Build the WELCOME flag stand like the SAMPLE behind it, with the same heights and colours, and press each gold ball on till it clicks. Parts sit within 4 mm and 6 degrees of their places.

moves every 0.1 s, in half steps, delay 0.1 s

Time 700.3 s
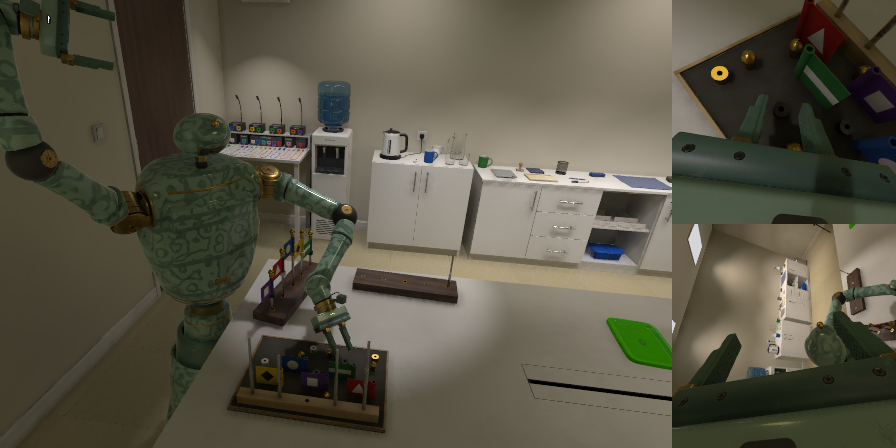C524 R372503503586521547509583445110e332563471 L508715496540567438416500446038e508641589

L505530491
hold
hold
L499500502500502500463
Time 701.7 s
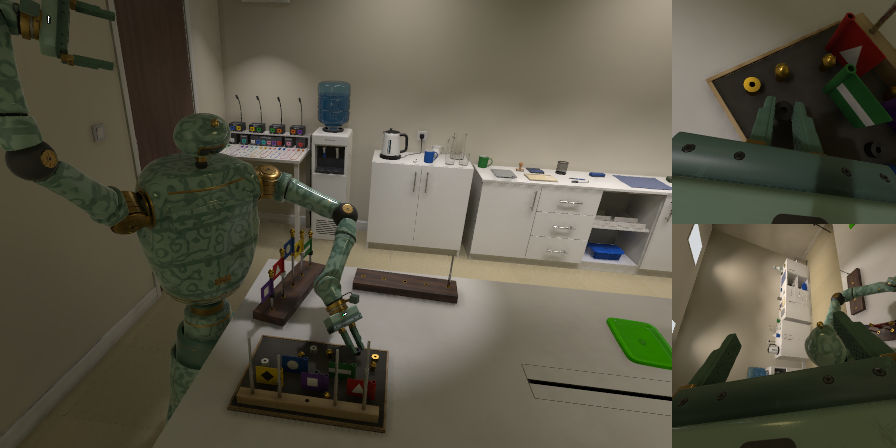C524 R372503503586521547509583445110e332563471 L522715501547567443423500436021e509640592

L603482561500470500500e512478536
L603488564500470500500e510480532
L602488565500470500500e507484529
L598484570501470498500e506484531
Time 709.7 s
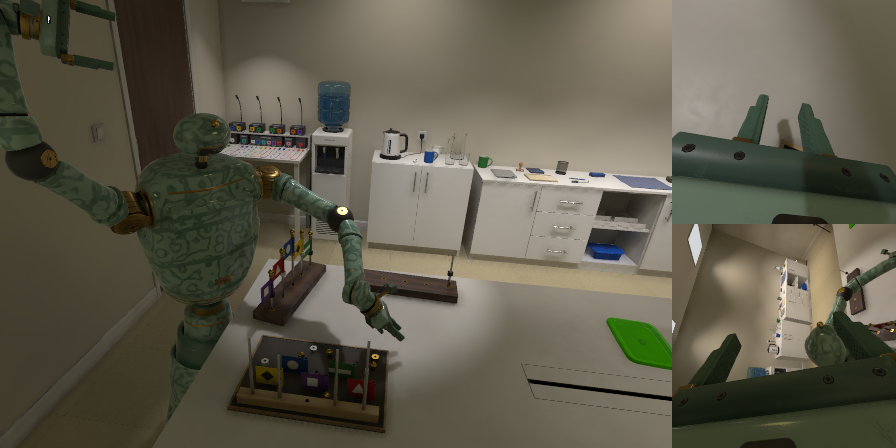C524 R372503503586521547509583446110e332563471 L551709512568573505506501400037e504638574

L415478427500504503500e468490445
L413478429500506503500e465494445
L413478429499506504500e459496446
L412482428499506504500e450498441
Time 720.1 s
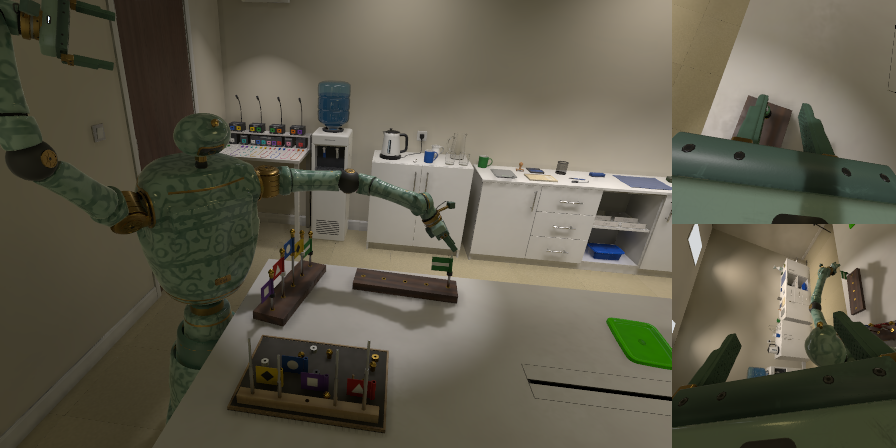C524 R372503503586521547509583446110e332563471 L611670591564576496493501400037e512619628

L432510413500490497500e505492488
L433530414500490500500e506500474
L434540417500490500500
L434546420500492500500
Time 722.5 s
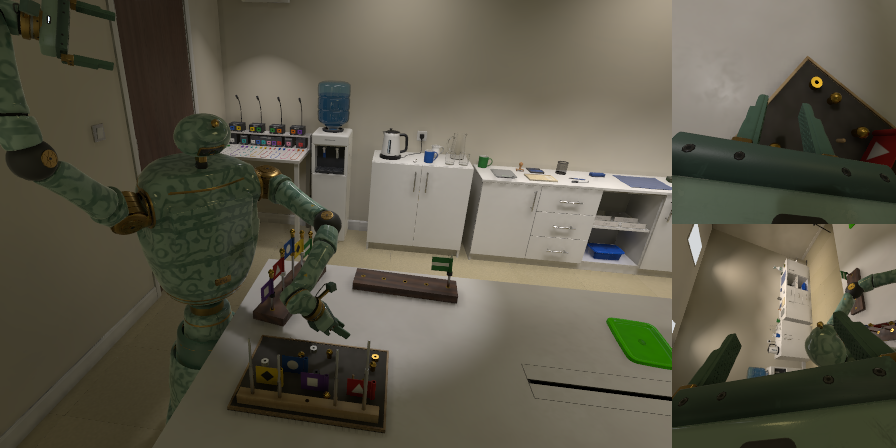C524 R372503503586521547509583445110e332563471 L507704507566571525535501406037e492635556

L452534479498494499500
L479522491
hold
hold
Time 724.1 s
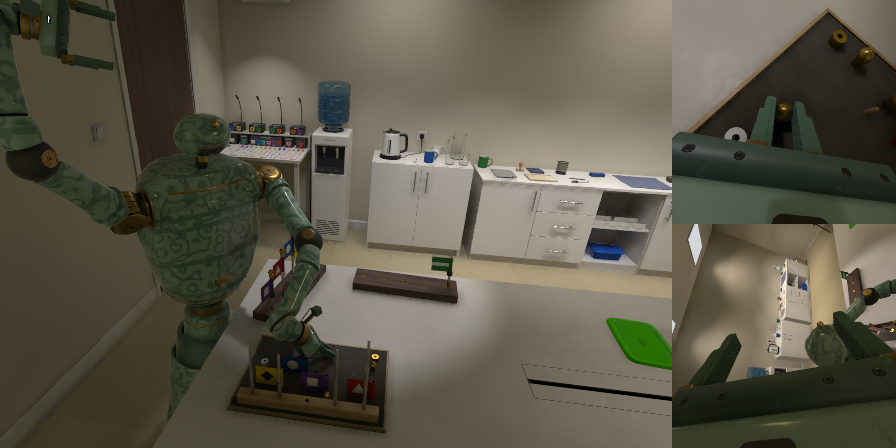C524 R372503503586521547509583446110e332563471 L499720503565570528539500408020e479647550

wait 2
L524476512500502500500
L549456525500504500500
L576458539500504503500e571458546
L590470548502504501500
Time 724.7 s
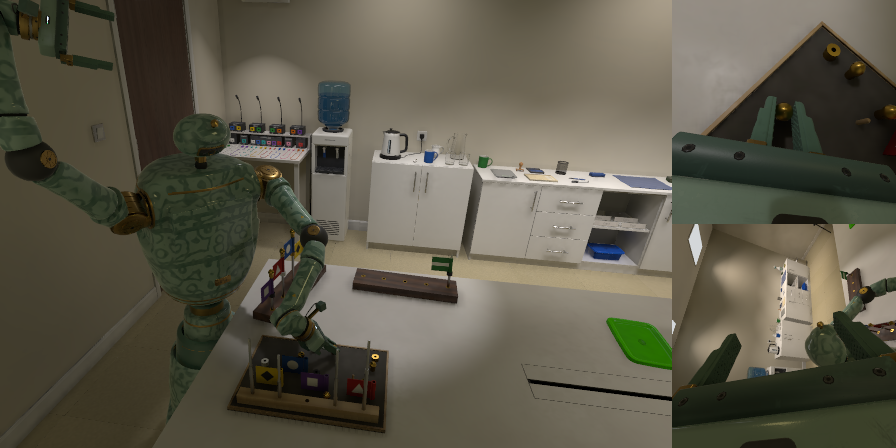C524 R372503502586521547509583446110e332563471 L504716506566570527537500407020e485644553

L597478549500504500500
L597484549500506500500
L599488550500506500500
L599490553500506500500
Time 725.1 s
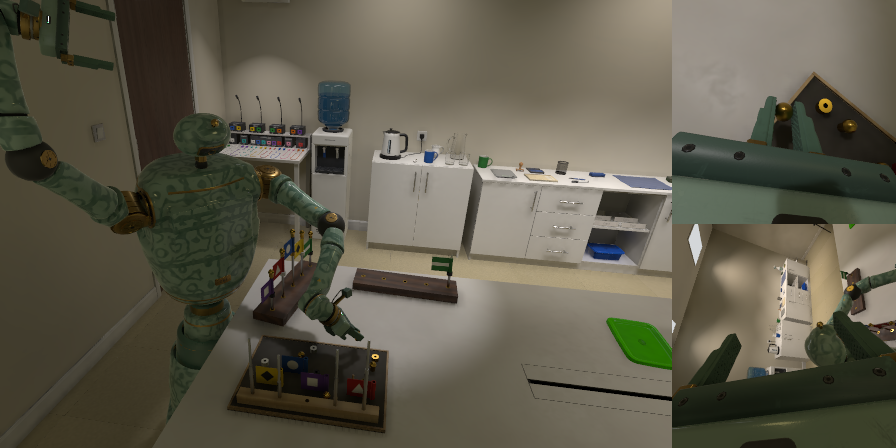C524 R372503503586521547509583446110e332563471 L524711515566571525534501406020e498638565

L596488556500506497500
L592484558500506497500
L591480559500506500500e532476565
L588476562500506500500e529472563
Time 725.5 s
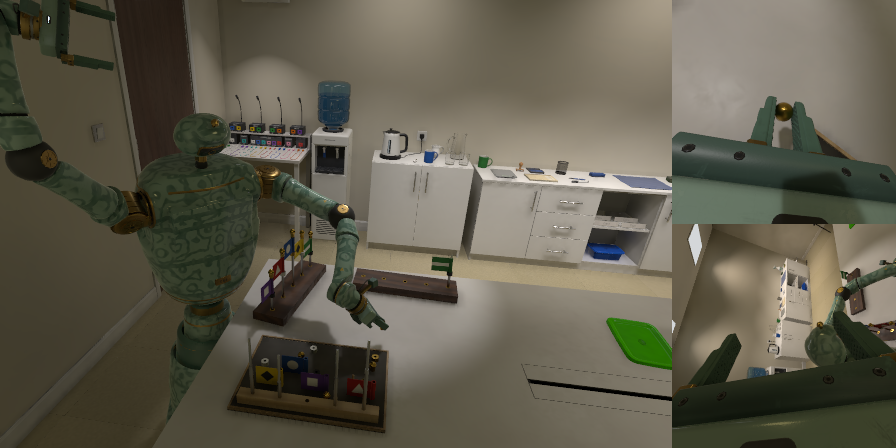C524 R372503503586521547509583446110e332563471 L545709527568570522530501405020e507635578

L585472567500506500500
L581470569500506500500
L577466574500506500500
L576462575498506499500
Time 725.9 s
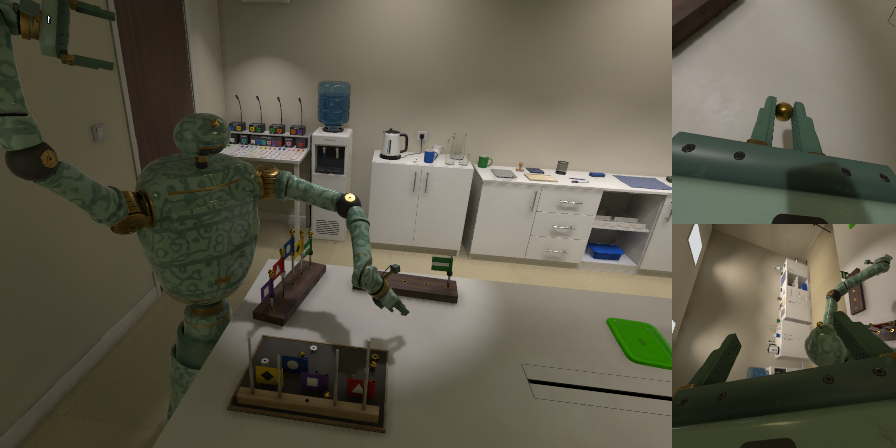C524 R372503503586521547509583446110e332563471 L563704540568571519526501403020e512630592

L570460576498506499500
L566458577501506498500
L562454579501504498500e502472567
L559452582500504500500e499472567
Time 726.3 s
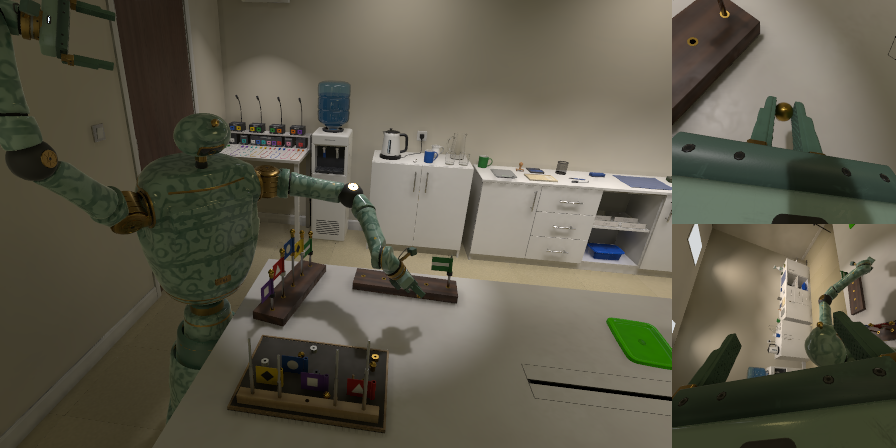C524 R372503503586521547509583446110e332563471 L578696556569571516521501402020e514625608

L556452583500506500500e496474564
L558452584500506500500
L559452582
L559454582500504500500
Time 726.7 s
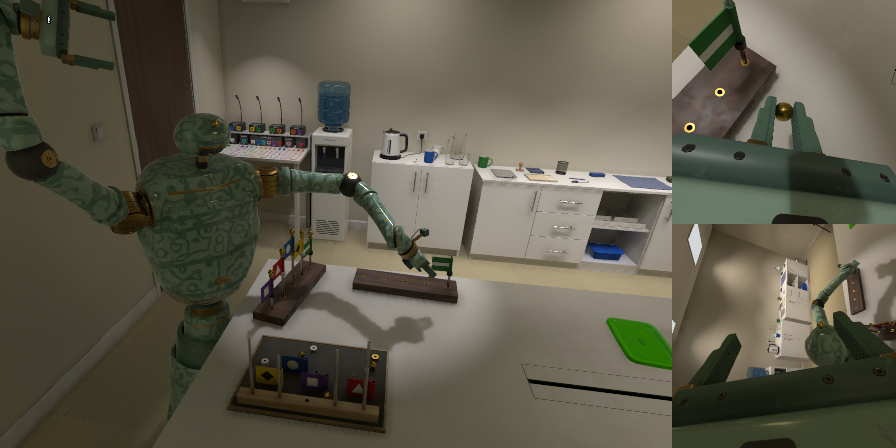C524 R372503503586521547509583445110e332563471 L591686574569571513518501402020e514620621

L561458584501506498500
L558464581
L551476568498504499500
L540488549
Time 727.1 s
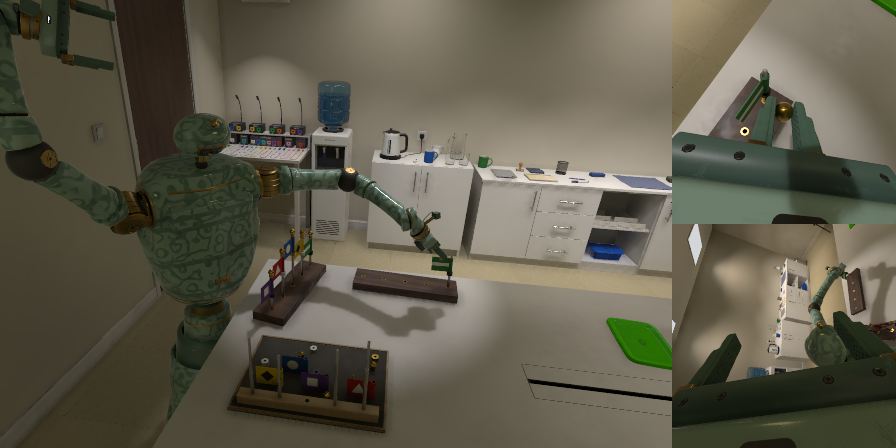C524 R372503503586521547509583446110e332563471 L604677591570571511515501401020e512618629

L522496526
L506498508501500498500
hold
hold
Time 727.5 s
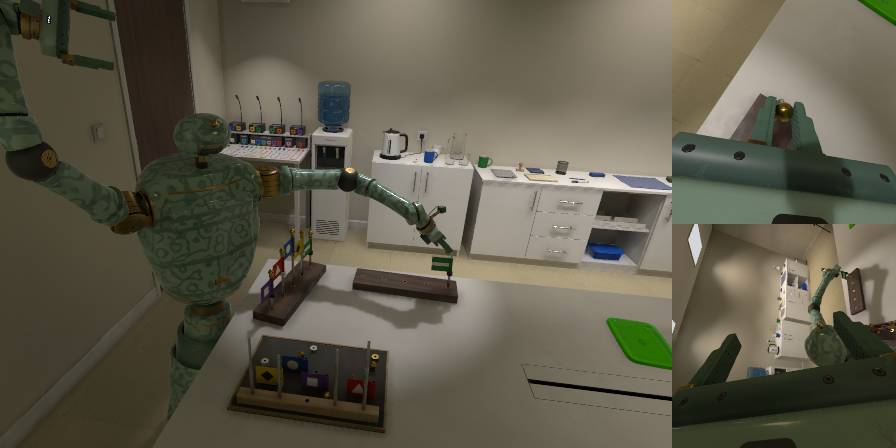C524 R372503503586521547509583446110e332563471 L610676597570570510513500401020e512619630

hold
hold
hold
L498500499
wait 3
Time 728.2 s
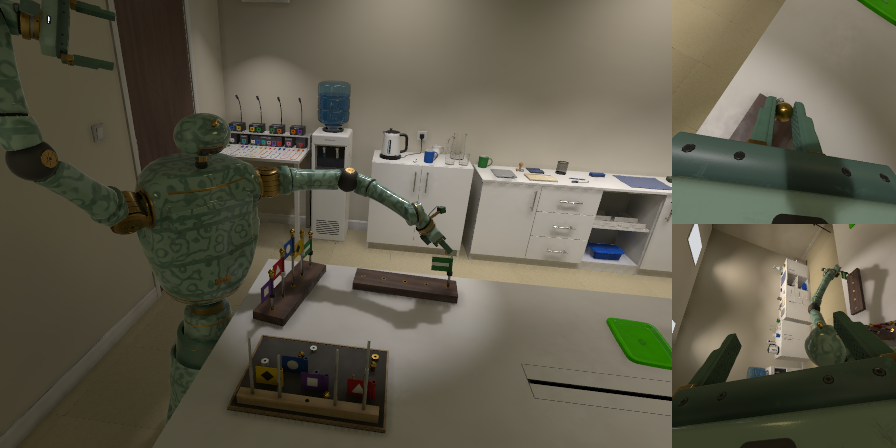C524 R372503503586521547509583445110e332563471 L609676597570570510513500401020e512619630

L518504507
L535508511
L531506507
L514502501500500500500
L504502501
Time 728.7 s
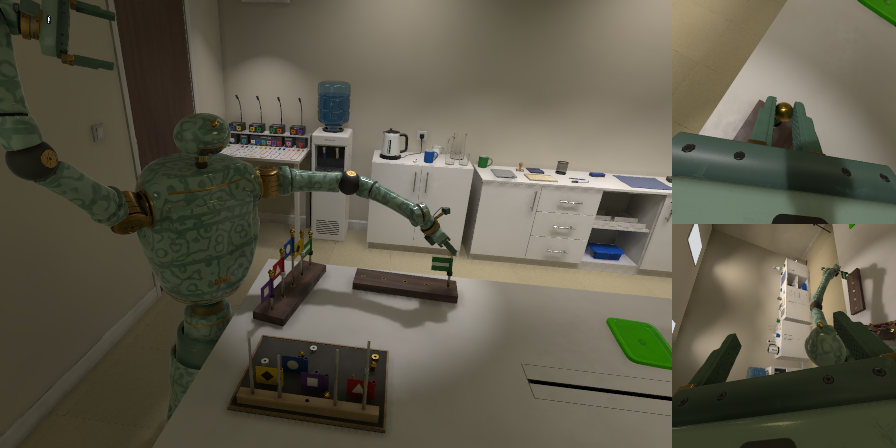C524 R372503503586521546509583446110e332563471 L614677598570571510513501401020e513620625

L500508503
L499512502
L500510500
hold
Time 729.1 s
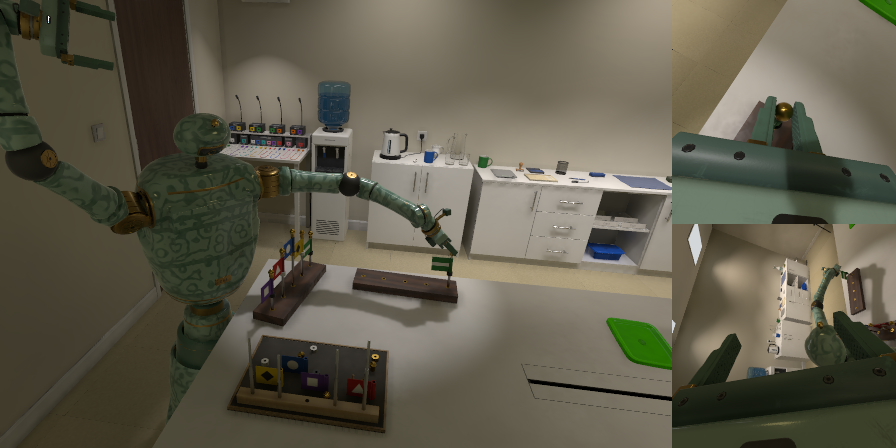C524 R372503503586521547509583445110e332563471 L615679599570570510513501401020e513621623

L498500499
hold
hold
L502504501
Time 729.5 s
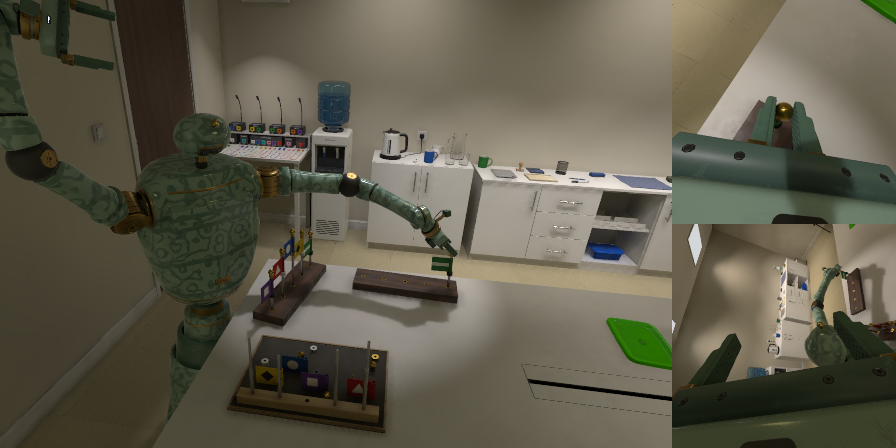C524 R372503503586521547509583445110e332563471 L615680598570570510513501401020e513622623

L504508501
L506510499
L506510499
L506514502
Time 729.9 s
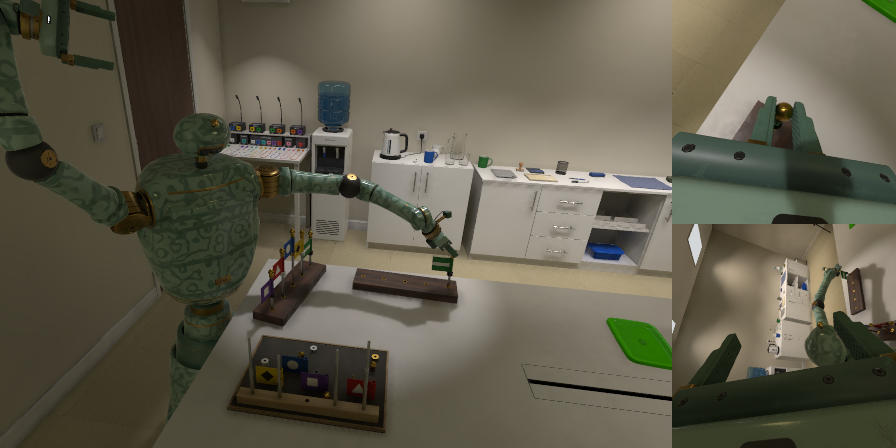C524 R372503503586521547509583445110e332563471 L616681598570570510513500401020e514622622

L506518502
hold
hold
hold
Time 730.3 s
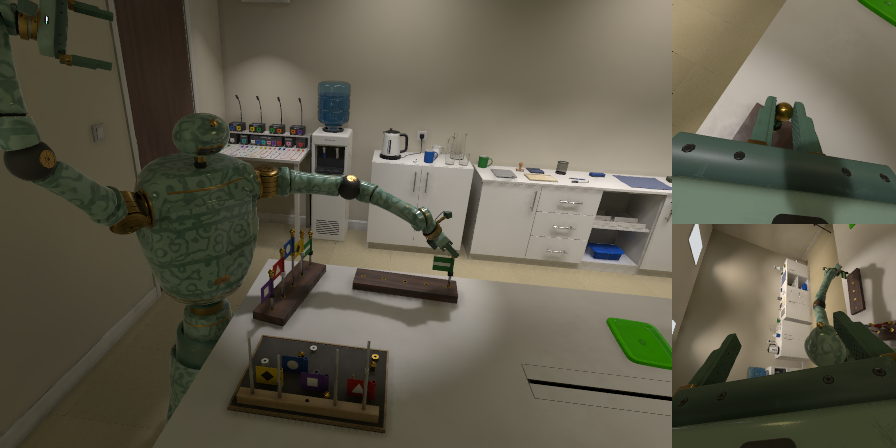C524 R371503503586521547509583446110e332563471 L617681598571570510513500401020e514623620

hold
L500506503501498506500
L499498502501496508500
L499496502501494511500
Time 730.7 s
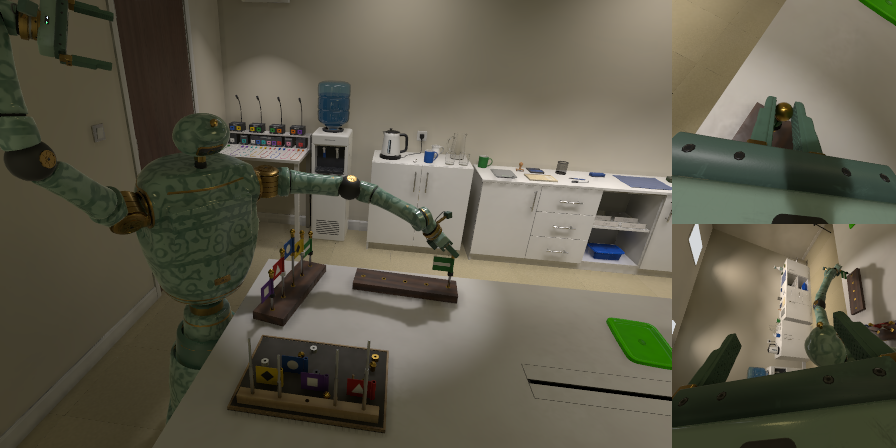C524 R371503503586521547509583446110e332563471 L617681598570570510514500401020e514623619

L497496503500492513500
L496498502
L497502500
L499502502
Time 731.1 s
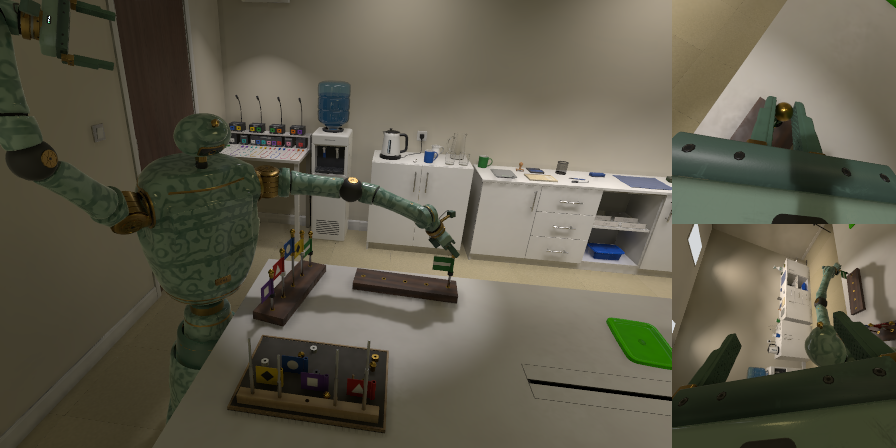C524 R372503503586521547509583446110e332563471 L617681598565575513518501402020e514623615

L499500502500500500517
hold
hold
hold
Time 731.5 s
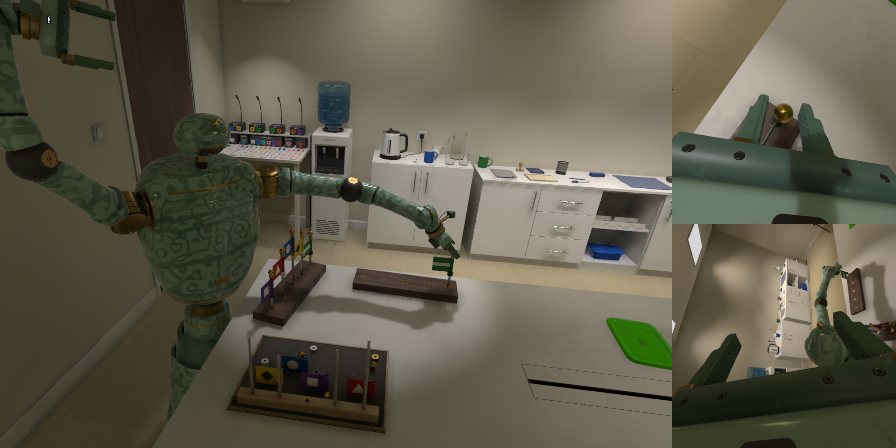C524 R372503503586521547509583445110e332563471 L617681598565575513518501402037e514624615

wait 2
L497464495
L490432484500504500500e502458525
L476424457500510500500
L462438433500516500500
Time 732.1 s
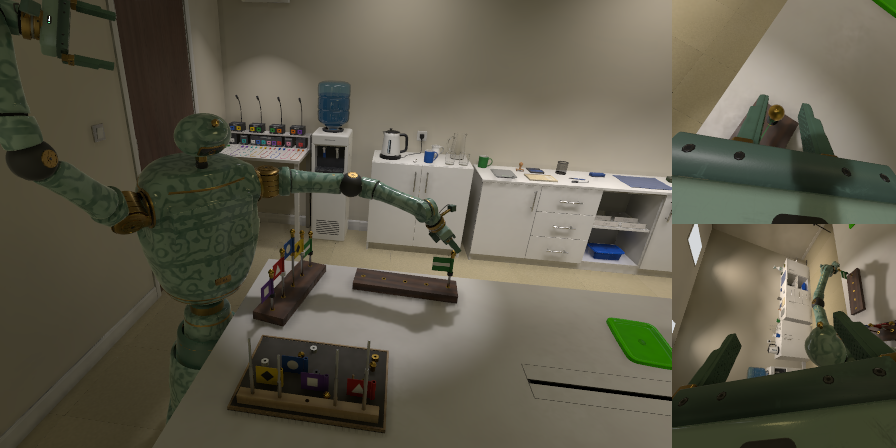C524 R372503503586521547509583445110e332563471 L615672596565575512516501401037e514619618

L455466413500522500500
L449492404500526500500
L446512402500526500500
L445522400498526499500
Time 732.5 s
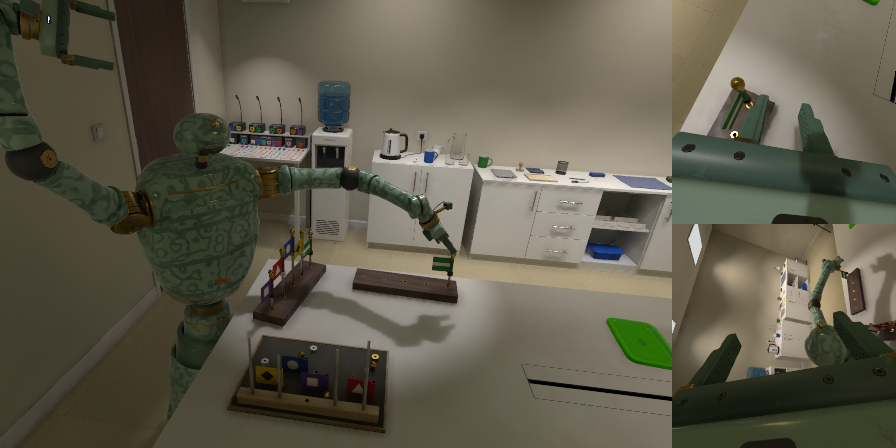C524 R372503503586521547509583446110e332563471 L605667578566575501500502400037e514615623

L446530402498526499500
L447536404500524500500e502506478
L443538409500524500500e502506478
L439534411497526500500e502506481
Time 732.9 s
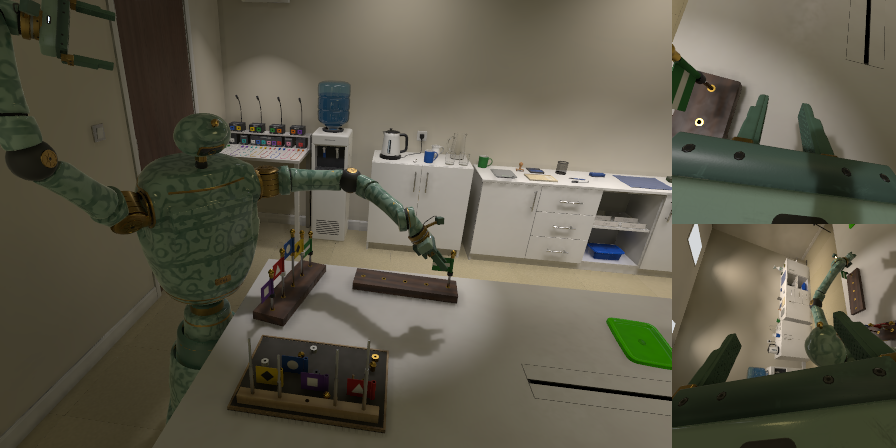C524 R372503503586521547509583445110e332563471 L593673557566574489482502402037e514616620

L431532417499526502500e502506481
L425530418500528500500
L420528424498528499500
L413526429498528499500
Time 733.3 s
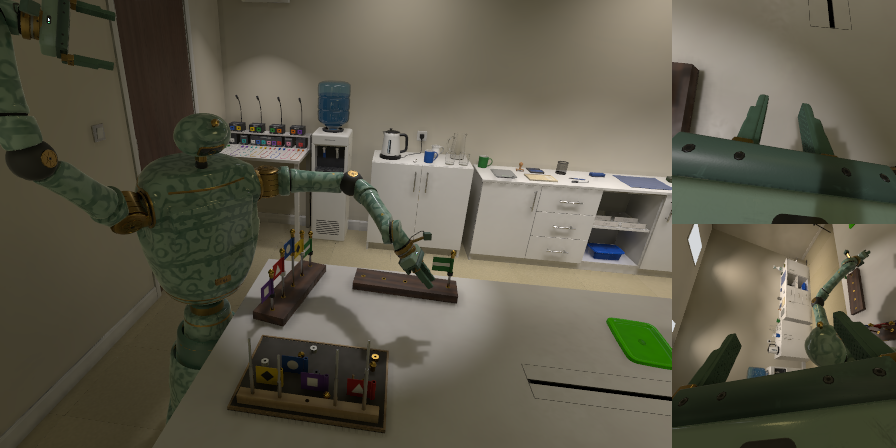C524 R372503503586521547509583445110e332563471 L578680539563574476463501407037e515617616

L410520436498528499500
L405518442500528500500
L399514450500528500500
L393512456500528500500e501500493
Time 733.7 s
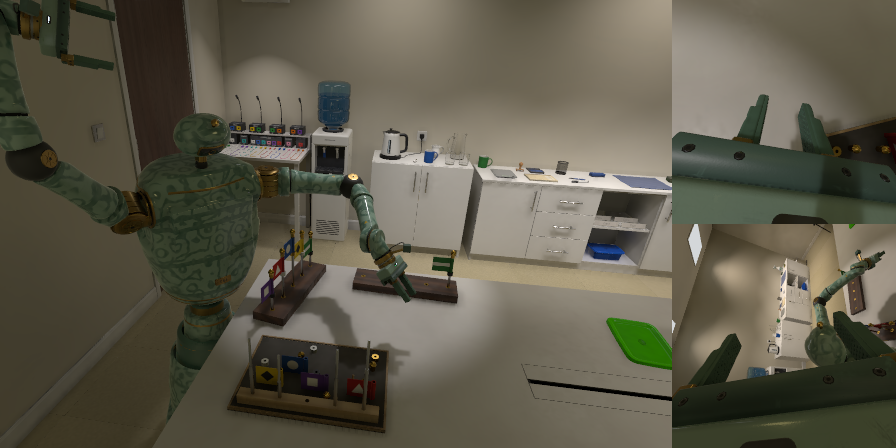C524 R372503503586521547509583446110e332563471 L559685526557574463445501416037e515620614

L393508464497528500500
L390504469497526500500
L388502475500526500500
L388500478500526500500
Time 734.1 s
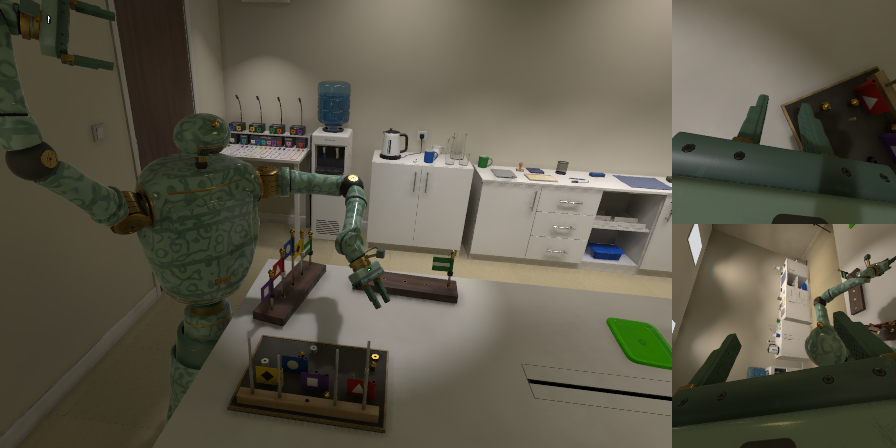C524 R372503503586521547509583446110e332563471 L535686519549573452430500429037e515621613

L388500475500524500500
L389500474500522500500
L389500471499520502500
L390500469499520502500
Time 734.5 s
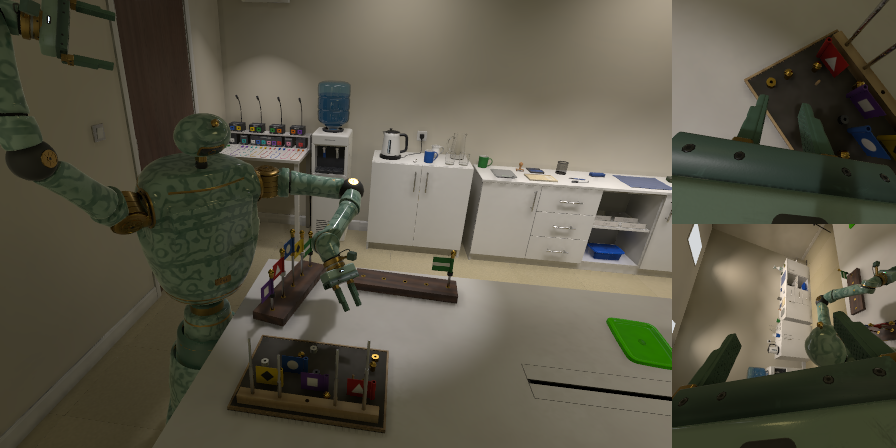C524 R372503503586521547509583445110e332563471 L512686514540573445419501442037e515622610

L391500465500518500500e495508437
L394500462500514500500e491508426
L396500456500512500500e486512416
L402502456500510500500e480516414
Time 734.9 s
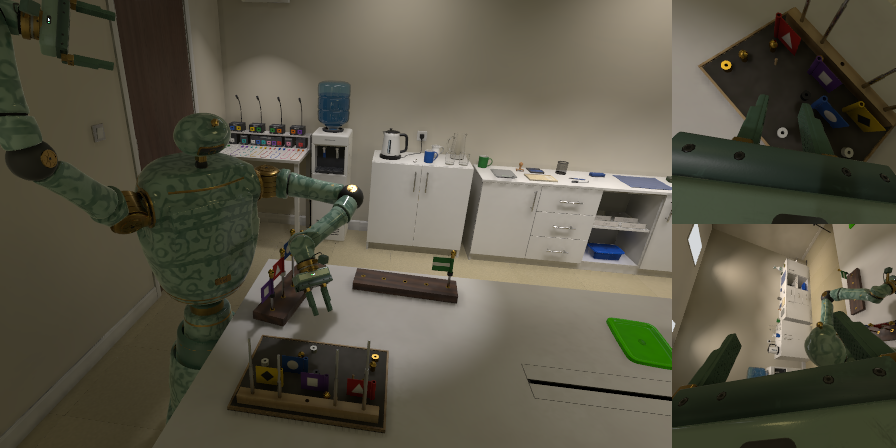C524 R372503503586521546509583445110e332563471 L489686507533573440412500452037e514625597

L421500458
L444498467499502502500
L468498482
hold
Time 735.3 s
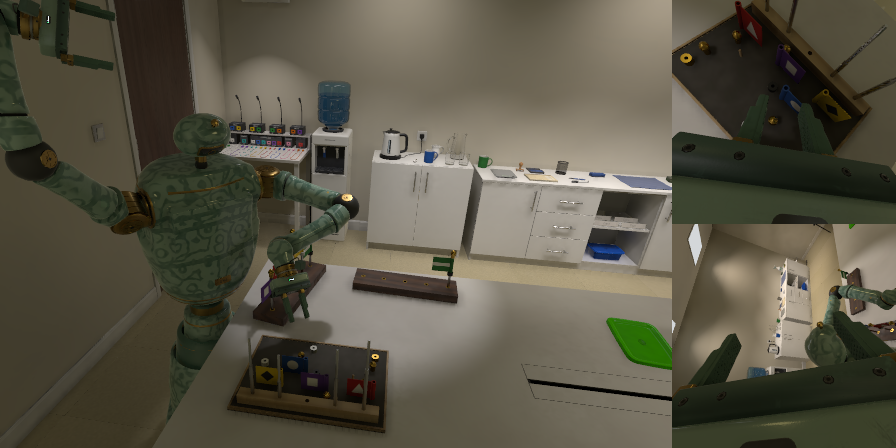C524 R372503502586521547509583446110e332563471 L474686499531572438411500455037e509628581

hold
hold
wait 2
B502498502
B506493509
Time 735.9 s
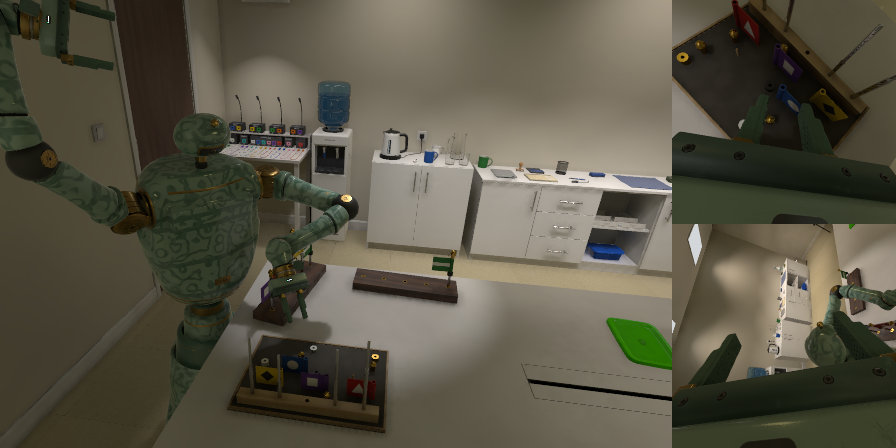C524 R372503503586521547509583446110e332563471 L474686499531572438411500455037e509628580

B512485518
B518478526
B522473532
B525471536
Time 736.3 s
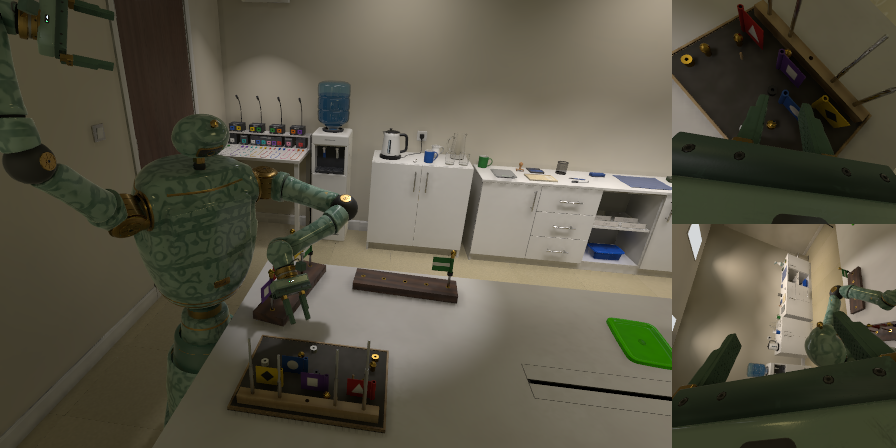C524 R374503496584522550511583446110e336563462 L476686496534572440413500451037e508628578

B525471536
B523473533
B519477528
B514483520
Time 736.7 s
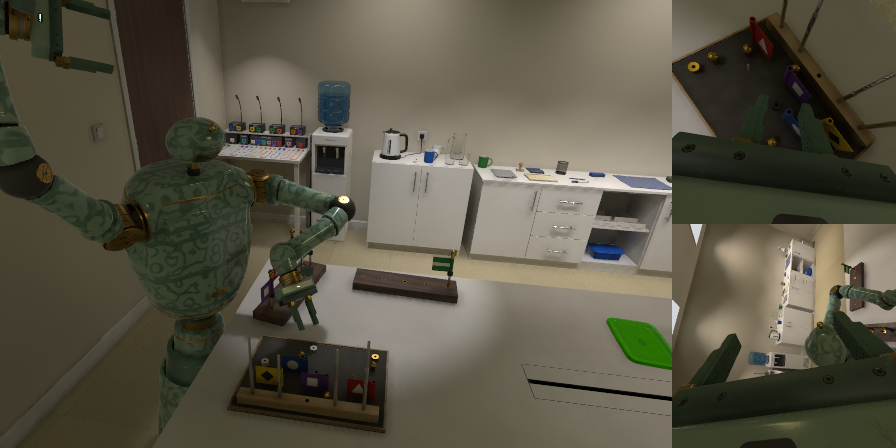C524 R382503479578521559517583447110e347563442 L483686490540572444418500442037e505628576

B507491510
hold
hold
hold
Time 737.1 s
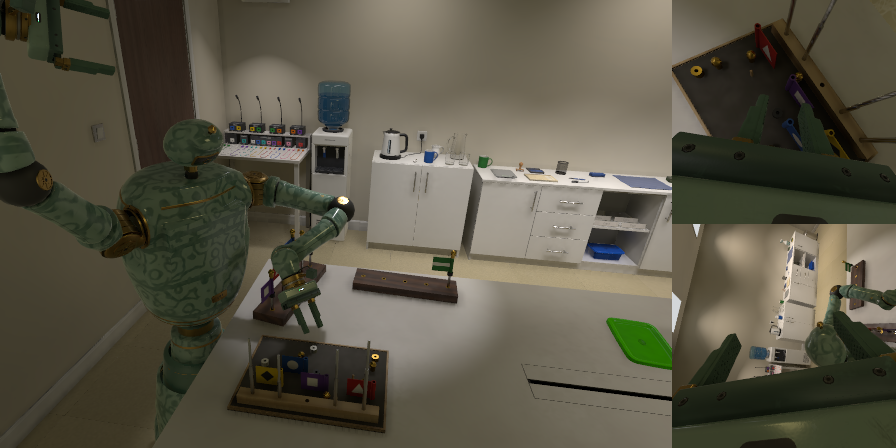C524 R385503473576521562519584448110e352563435 L485686488542573445421500439037e505628575

hold
L495500496
L467504486500504500500
L435512472500510500500
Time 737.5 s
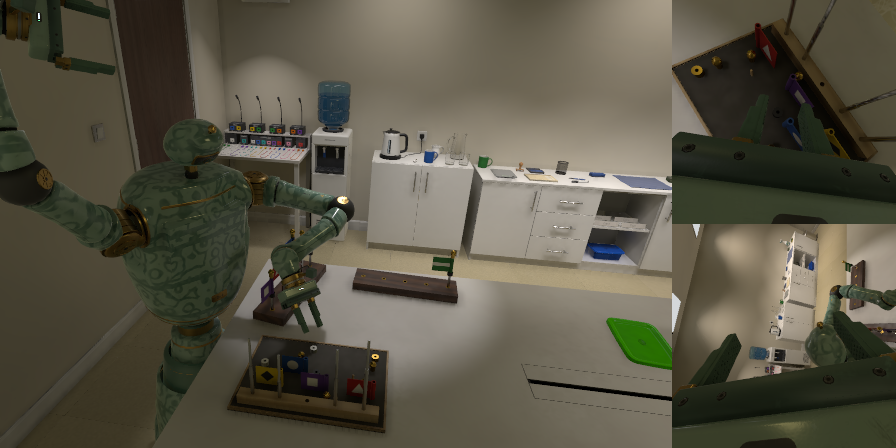C524 R385503473576521562519583448110e352563435 L485686488542572445421500439037e505628574

L413518457498518499500
L405520445498526499500
L403520441498532499500
L403522441498534499500
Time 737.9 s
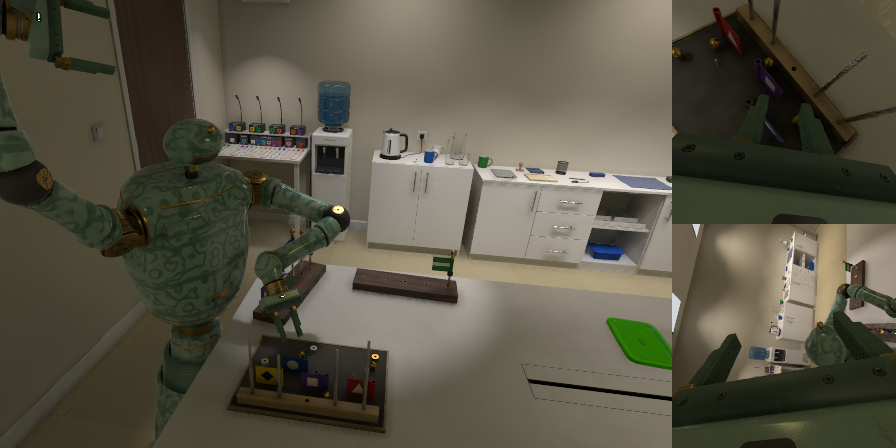C524 R384503473576521562519583448110e352563435 L469690480535572440414500449037e500633562

L405526442498536499500
L410532446499534502500
L435540462499524502500
L464542481498514499500
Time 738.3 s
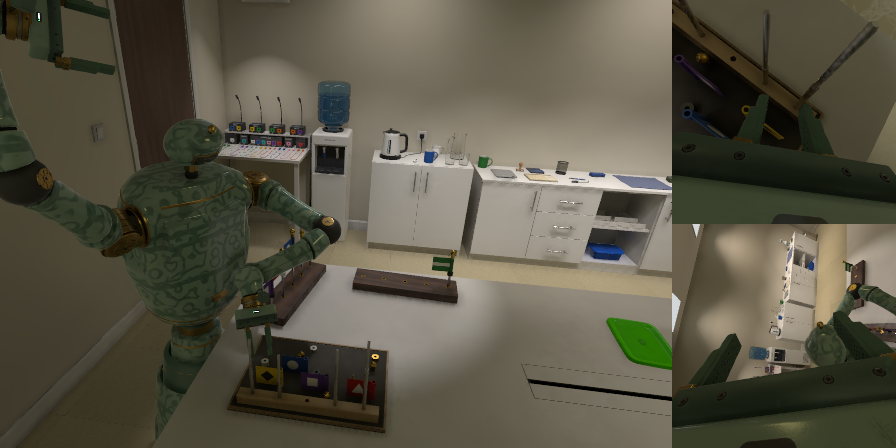C524 R384503474576521562519583448110e352563435 L449696468520571433404500472037e492637549

L485528493
hold
hold
L502500501
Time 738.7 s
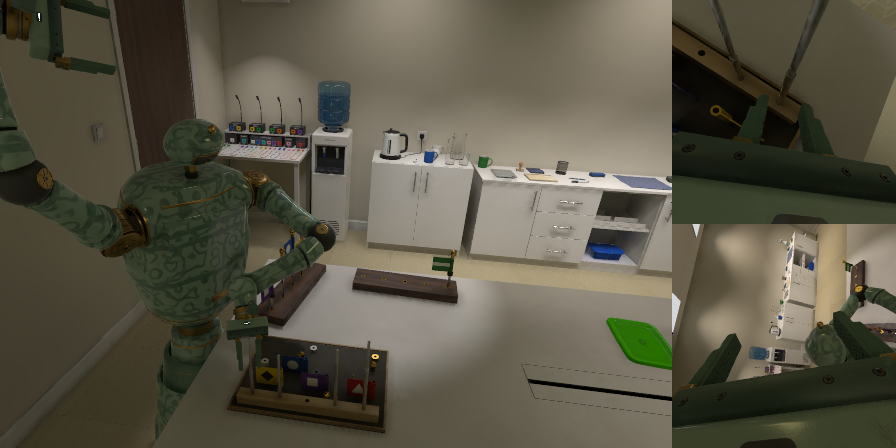C524 R384503474576521562519583448110e352563435 L444701465516571431402501478037e489641546

L501502498
L505514488
L508528478
L507534472
L509530471499502502500
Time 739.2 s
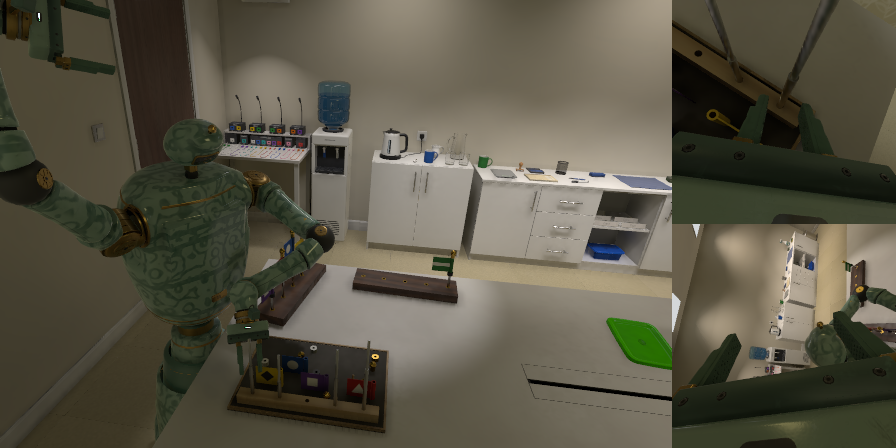C524 R384503474576521562519583448110e352563435 L445705463516571431403500478037e488643546

L508528475
L505522478500500500500
L503512487
hold
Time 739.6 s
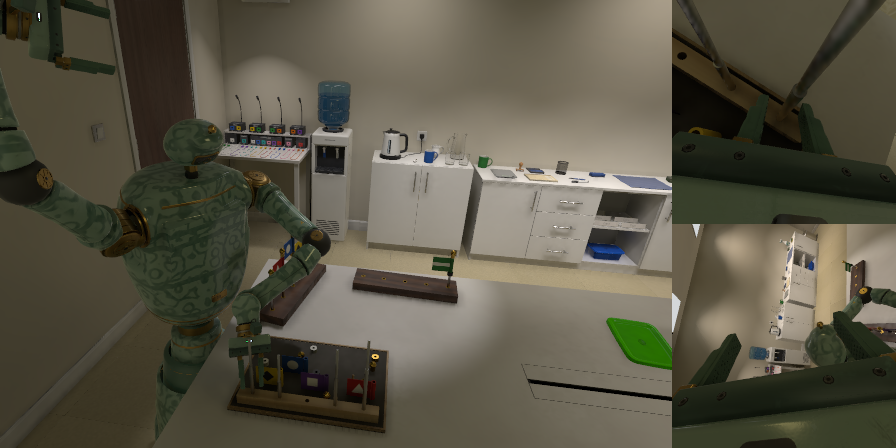C524 R385503474576521562519583448110e352563435 L446711457515571431402500478037e485645543

L499500502
L499500502500500500463
hold
hold
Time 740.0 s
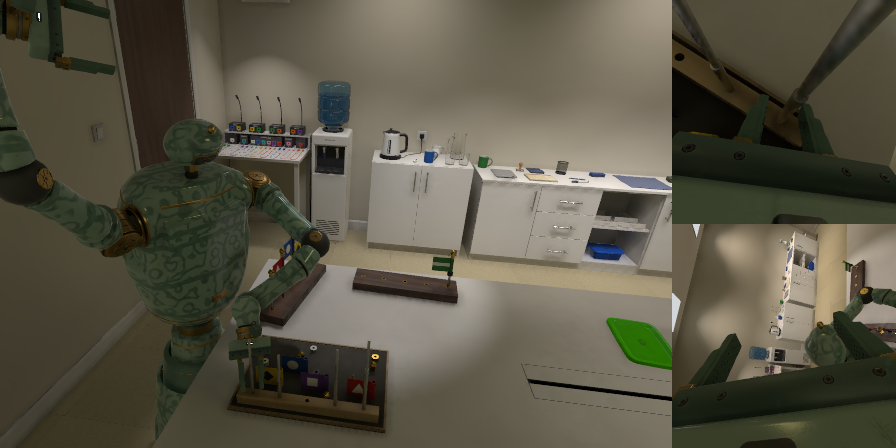C524 R385503474576521562519583448110e352563435 L447712456516571431402500478035e484645543

hold
hold
hold
L500486500
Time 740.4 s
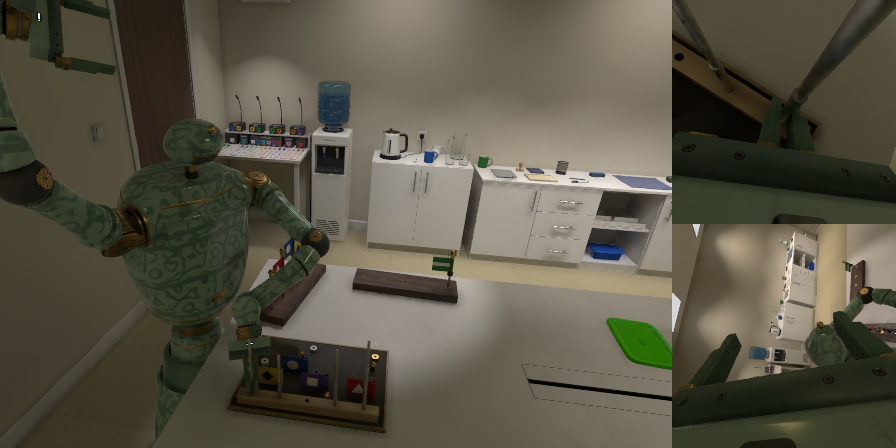C524 R385503474576521562519583448110e352563435 L447712456516571431402500478009e484645543

L500472500
L500454500
L502440507
L513432529500496500500
